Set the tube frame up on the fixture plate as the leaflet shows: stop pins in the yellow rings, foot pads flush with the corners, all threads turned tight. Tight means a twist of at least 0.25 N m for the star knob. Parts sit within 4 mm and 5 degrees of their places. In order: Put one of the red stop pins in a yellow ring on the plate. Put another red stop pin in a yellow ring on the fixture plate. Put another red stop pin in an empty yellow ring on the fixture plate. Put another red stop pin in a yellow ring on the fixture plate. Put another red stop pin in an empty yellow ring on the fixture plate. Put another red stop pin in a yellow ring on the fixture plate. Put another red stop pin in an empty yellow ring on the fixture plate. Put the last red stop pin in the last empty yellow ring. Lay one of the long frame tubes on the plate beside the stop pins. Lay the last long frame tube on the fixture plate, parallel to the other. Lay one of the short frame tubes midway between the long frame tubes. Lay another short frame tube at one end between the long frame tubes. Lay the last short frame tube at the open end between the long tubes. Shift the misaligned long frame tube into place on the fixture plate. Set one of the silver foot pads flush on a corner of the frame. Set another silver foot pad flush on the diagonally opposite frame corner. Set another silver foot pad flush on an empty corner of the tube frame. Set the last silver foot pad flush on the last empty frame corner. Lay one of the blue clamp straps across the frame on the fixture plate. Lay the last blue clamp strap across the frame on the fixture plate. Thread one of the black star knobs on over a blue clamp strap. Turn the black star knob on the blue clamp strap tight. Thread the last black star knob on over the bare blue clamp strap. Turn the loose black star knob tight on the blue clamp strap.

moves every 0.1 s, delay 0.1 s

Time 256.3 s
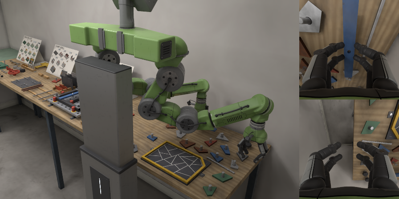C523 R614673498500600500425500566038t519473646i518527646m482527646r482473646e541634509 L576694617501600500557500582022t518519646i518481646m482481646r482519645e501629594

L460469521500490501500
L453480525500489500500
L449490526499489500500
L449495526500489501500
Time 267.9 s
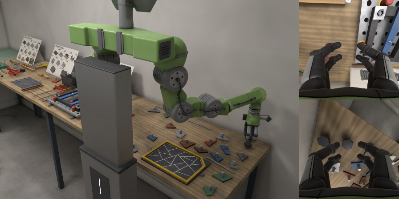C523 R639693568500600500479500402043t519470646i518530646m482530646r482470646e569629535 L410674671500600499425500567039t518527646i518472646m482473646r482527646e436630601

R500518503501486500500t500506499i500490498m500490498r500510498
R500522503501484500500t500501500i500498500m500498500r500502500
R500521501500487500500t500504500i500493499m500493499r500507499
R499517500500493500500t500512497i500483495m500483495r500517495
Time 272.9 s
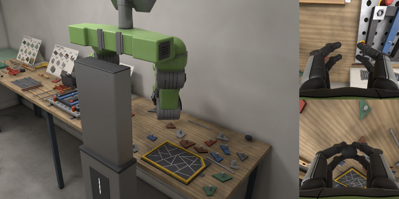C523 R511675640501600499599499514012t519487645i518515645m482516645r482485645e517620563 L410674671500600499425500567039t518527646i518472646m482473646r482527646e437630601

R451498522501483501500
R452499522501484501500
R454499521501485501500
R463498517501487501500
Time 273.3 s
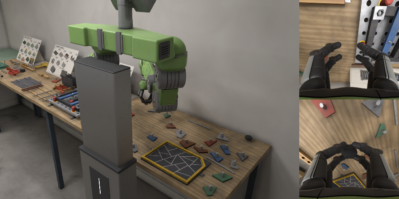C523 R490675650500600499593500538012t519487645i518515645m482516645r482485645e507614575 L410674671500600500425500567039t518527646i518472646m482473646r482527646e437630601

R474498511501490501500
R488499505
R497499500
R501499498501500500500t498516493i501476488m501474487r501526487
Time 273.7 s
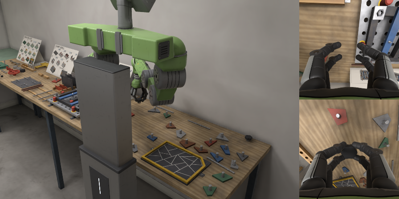C523 R482675653500600499589500546012t519487645i518515645m482516645r482485645e503611578 L410674671500600499425500567039t518527646i518472646m482473646r482527646e437630601

Rt498514494i501479490m501476489r501523489
Ri501479490m501476489r501524489
R500499499t499515493i501479490m501476489r501524489 B499503500
B497509500
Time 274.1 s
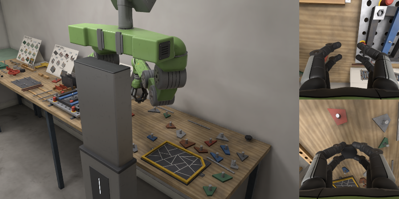C523 R482675653500600500589500546013t519486645i518515645m482516645r482484646e503612578 L410674671500600499425500567039t518527646i518472646m482473646r482527646e436630601

B495515500
B494521500
B492527500
B490533500
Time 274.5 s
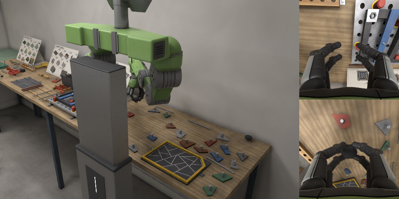C523 R474675657500600500589500546013t519486645i518515645m482516645r482484646e494611582 L402674674500600500425500567039t518527646i518472646m482473646r482527646e428630605

B489538500
B488542499
B486545499
B485549500
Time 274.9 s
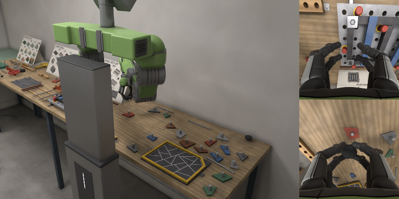C523 R457675664500600500589500546013t519486645i518515645m482516645r482484646e477611590 L385674682500600499426500567039t518527646i518472646m482473646r482527646e411630612

B484552500
B484554500
B483556500
B483557500
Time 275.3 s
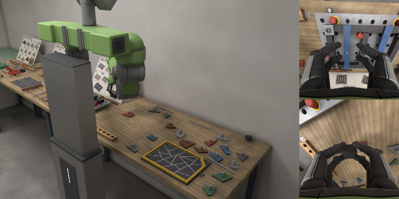C523 R435675674500600500589500546013t519486645i518515645m482516645r482484646e455612599 L363674692500600499425500567039t518527646i518472646m482473646r482527646e389630622

B483556499
B483555499
B484554500
Ri501479490m501476488r501524488 B484552500
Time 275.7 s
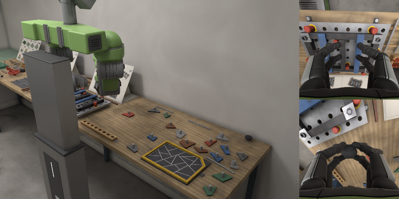C523 R412675684500600500589500546013t519486645i518515645m482516645r482484646e432612609 L340674702500600499426500567039t518527646i518472646m482473646r482527646e366630632

B485549500
B486546500
B488542500
B489537500
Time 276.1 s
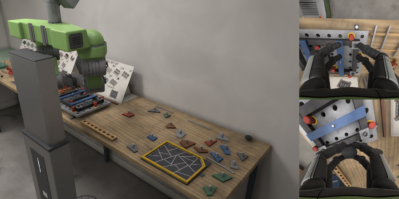C523 R393675693500600500589500546013t519486645i518515645m482516645r482484645e413612618 L320674711500600499426500567039t518527646i518472646m482473646r482527646e347630641

B490532499
B492527499
B494521500
B495515500
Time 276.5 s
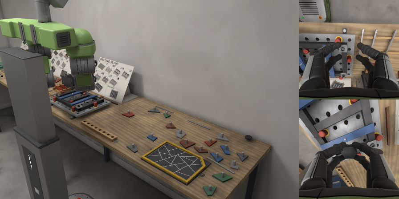C523 R381675698500600500589500545013t519486645i518515645m482516645r482484645e402612623 L309674716500600499426500567039t518527646i518472646m482473646r482527646e336630646

B497509500
Ri501479490m501476488r501524488
Ri501479490m501476488r501524488
Ri501479490m501476488r501524488
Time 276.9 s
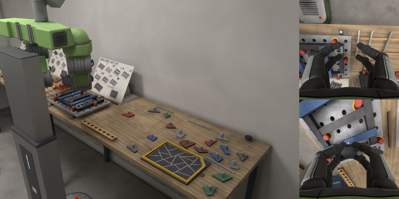C523 R379675699500600500589500545013t519486645i518515645m482516645r482484645e400612624 L307674717500600499426500567039t518527646i518472646m482473646r482527646e333630647

Ri501479490m501476488r501524488
Ri501479490m501476488r501524488
Ri501479490m501476488r501524488
Ri501479490m501476488r501524488
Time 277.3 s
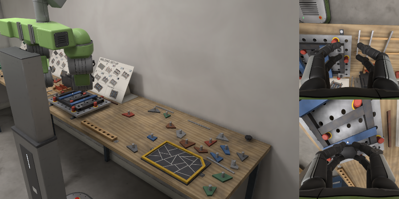C523 R380675699500600500589500545013t519486645i518515645m482516645r482484645e400612624 L307674717500600499426500567039t518527646i518472646m482473646r482527646e333630647

Ri501479490m501476488r501524488
Ri501479490m501476488r501524488
Ri501479491m501476488r501524488
R500501498i501479491m501476488r501524488
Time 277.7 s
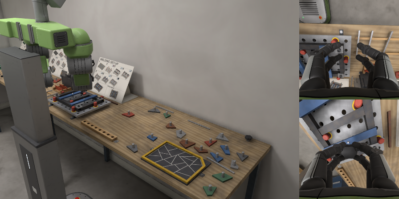C523 R380675699500600500589500545013t519486645i518515645m482516645r482484645e400612624 L307674717500600499426500567039t518527646i518472646m482473646r482527646e333630647

R499508497i501479490m501476488r501524488e499509500 Le499499502
R499514496i501479490m501476488r501524488
R500516496i501479490m501476488r501524488
R500514497i501479490m501476488r501524488
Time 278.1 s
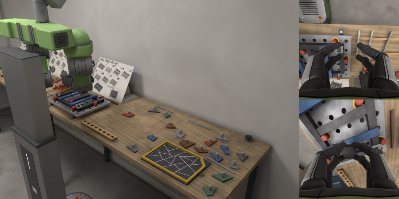C523 R379680698500600500589500545013t519486645i518515645m482516645r482484645e400616623 L307674717500600499426500567039t518527646i518472646m482473646r482527646e333630647

R500512498i501479490m501476488r501524488
R500508498i501479490m501476488r501524488
R500504498i501479490m501476488r501524488
R500501499i501479490m501476488r501524488
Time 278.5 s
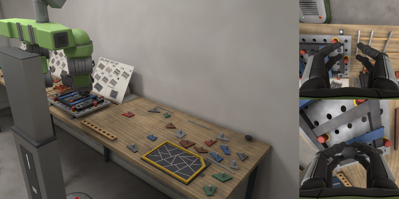C523 R379684698500600500589500545013t519486645i518515645m482516645r482484645e399618623 L307674717500600499426500567039t518527646i518472646m482473646r482527646e333630647

Ri501479490m501476488r501524488
Ri501479490m501476488r501524488
Ri501479490m501476488r501524488
Ri501479490m501476488r501524488
Ri501479490m501476488r501524488
Ri501479490m501476488r501524488
R501499497i501479490m501476488r501524488
Ri501479490m501476488r501524488
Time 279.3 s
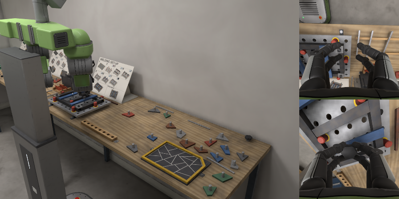C523 R379684698500600500589500545013t519486645i518515645m482516645r482484645e400618623 L307674717500600499426500567039t518527646i518472646m482473646r482527646e333630647

Ri501479490m501476488r501524488
Ri501479490m501476488r501524488
Ri501479490m501476488r501524488
Ri501479490m501476488r501524488
Ri501479490m501476488r501524488
R498500499i501479490m501476488r501524488
R498502499500499500500i501479490m501476488r501524488
R499504499i501479490m501476488r501524488
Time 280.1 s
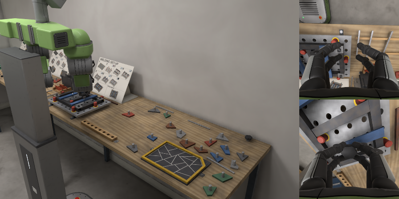C523 R379685698500600500589500546013t519486645i518515645m482516645r482484645e399618623 L307674717500600499426500567039t518527646i518472646m482473646r482527646e333630647

R500506498i501479490m501476488r501524488
R500506498i501479490m501476488r501524488
R500504498i501479490m501476488r501524488
Ri501479490m501476488r501524488
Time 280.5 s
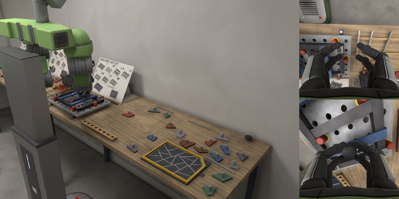C523 R379687698500600499589500546013t519486645i518515645m482516645r482484645e399619623 L307674717500600499426500567039t518527646i518472646m482473646r482527646e333630647

Rt499517492i501476489m501473486r501527486
Rt499515493i501479491m501476488r501524488
R501500499500501500500t499518491i501475488m501472485r501528485
R501500499500517500500t499520490i501473486m501469483r501531483
R500500499500540500500i501472486m501469483r501531483
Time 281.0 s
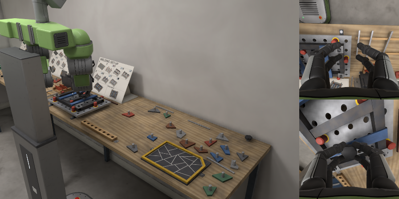C523 R379687698500600500590500543012t519486645i518515645m482516645r482484645e399619624 L307674717500600499426500567039t518527646i518472646m482473646r482527646e333630647

R500500499501553500500i501473486m501469483r501530483
R500500498501557500500i501473487m501470484r501530484
R500500499500557500500t499519490i501474486m501470484r501529484
R500500499500557500500t499519491i501474487m501470485r501529485
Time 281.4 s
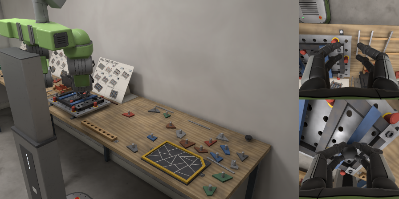C523 R379687698500600500595500468012t519486645i518515645m482516645r482485645e399623623 L307674717500600499426500567039t518527646i518472646m482473646r482527646e333630647

R500500499500558500500i501474487m501470485r501529485
R500500498500557500500i501473487m501470484r501529485
R500500499500557500500i501473487m501470484r501529485
R500500499500557500500i501474487m501470485r501529485
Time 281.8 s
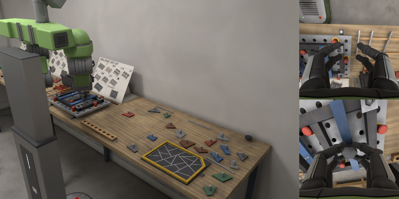C523 R379687698500600500539500408012t519487645i518515645m482516645r482485645e399626623 L307674717500600499426500567039t518527646i518472646m482473646r482527646e333630647

R500500499500557500500i502474487m501470484r501529485
R499500499500557500500t499518491i502474487m501471484r501529485
R499500499500558500500i502474487m501471485r501529485
R499499499500558500500i502474487m502471484r502529485
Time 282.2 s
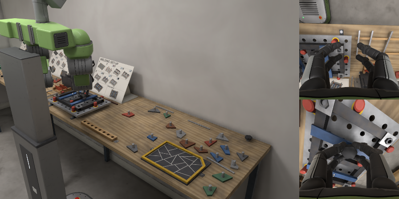C523 R379688698500600500456500410012t519487645i518515645m482516645r482485645e399629623 L307674717500600500426500567039t518527646i518472646m482473646r482527646e333630647

R499499499500557500500i502474487m502470484r502529485
R500499499500557500500i502474487m502470484r502529485
R500499499500557500500i502473487m502470485r502529485
R500499500500557500500i502473487m502470485r502529485
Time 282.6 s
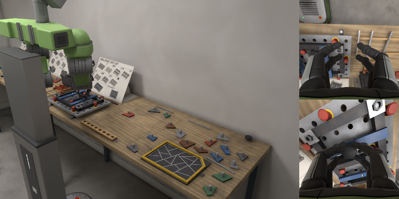C523 R379688698500600500403500474012t519486645i518515645m482516645r482485645e399630623 L307674717500600499426500567039t518527646i518472646m482473646r482527646e333630647

R500499500500557500500i502474487m502471485r502529485
R500499500500557500500i502474487m502471485r502529485
R500498500500557500500i502474487m502471485r502529485
R500498500501557500500i502474487m502471485r502529485
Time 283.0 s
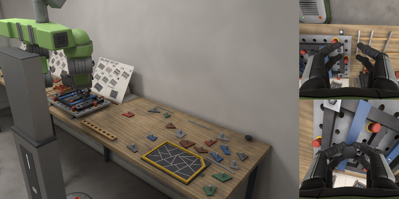C523 R379688698500600499417500556012t519486645i518515645m482516645r482485645e399631624 L307674717500600500426500567039t518527646i518472646m482473646r482527646e333630647

R500498500501557500500i502474487m502471485r502529485
R500497499500557500500t498519491i502474487m502471485r502529485
R500497500500558500500i502474487m502471485r502529485
R500497500500557500500i502474487m502470485r502529485
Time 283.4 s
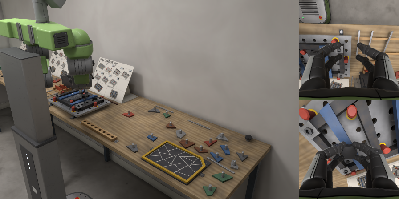C523 R379688698500600499487501599012t519486645i518515645m482516645r482485645e399632624 L307674717500600499426500567039t518527646i518472646m482473646r482527646e333630647

R501496499501541500500t499519491i502474487m502471485r502529485
R501496499501518500500t499518491i502475487m502471485r502529485
Ri502475487m502471485r502528485
Ri502475488m502472485r502528485
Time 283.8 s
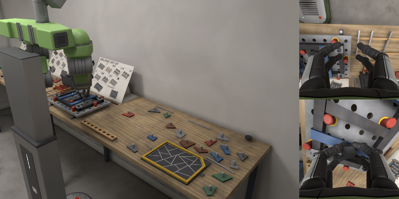C523 R379688698500600500534500594012t519486645i518514645m482516645r482484645e399633623 L307674717500600499426500567039t518527646i518472646m482473646r482527646e333630647

Rt499517492i502477489m502474487r502526487
R500497499t499508497i501489496m501488495r501512495
R500498499t500499500i500499500m500500501r500500501
Rt500499500i500501500m500501500r500499500
R501499499t500499500i500502500m500501500r500499500
R500501499t500499499i500502499m500502499r500499499
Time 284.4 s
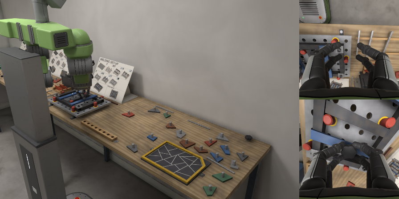C523 R379687698500600500533500594017t519484646i518516646m482517646r482482646e399633624 L307674717500600499426500567039t518527646i518472646m482473646r482527646e333630647

R500501498500499500500t500497499i500504499m500504499r500498499
R500501498500483500500t499492500i500508500m500509500r500493500
R500500498500460500500t499490501i500507501m500508501r500492501
R500499498500446500500t499494501m500504501
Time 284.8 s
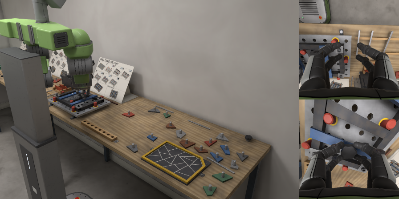C523 R379688698500600500516500599028t519478646i518521645m482523645r482477646e399633624 L307674717500600499426500567039t518527646i518472646m482473646r482527646e333630647

R500498498500442500500i500503501r500498501
R501499498500441500500t500501500r500501500
R501499498500441500500r500501500
R500499498500442500500
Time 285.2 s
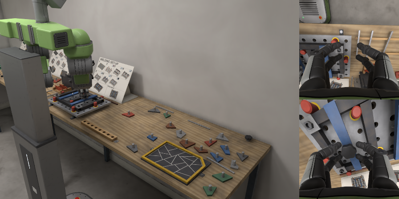C523 R379688698500600500435500576035t518474646i518525646m482525646r482474647e399632624 L307674717500600499426500567039t518527646i518472646m482473646r482527646e333630647

R500499498500442500500
R500498498500442500500
R500499498500442500500
R500498499500442500500
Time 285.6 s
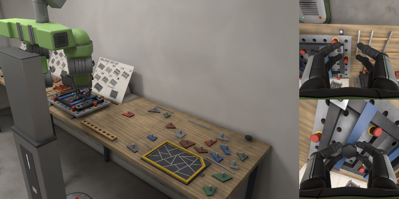C523 R379687698500600500400500500035t518475646i518525646m482525646r482474647e399631623 L307674717500600499426500567039t518527646i518472646m482473646r482527646e333630647

R500498499500441500500
R500499498500441500500
R501499498500441500500
R501498498501442500500
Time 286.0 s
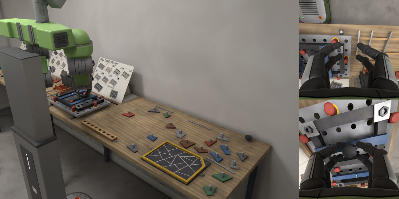C523 R379687698500600500436500424035t518475646i518525646m482525646r482474647e399629624 L307674717500600499426500567039t518527646i518472646m482473646r482527646e333630647

R500498498501442501500
R500499498500442500500
R500499498500441500500
R500498499500441500500
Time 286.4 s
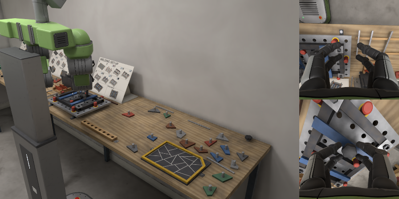C523 R379687698500600500516500401035t518475646i518525646m482525646r482474647e399627623 L307674717500600499426500567039t518527646i518472646m482473646r482527646e333630647

R500498499500442500500
R500498498501442500500
R500499498501442500500i500499500r500501500
R501499498500441500500t500506500i500494500m500494500r500507500e500489502
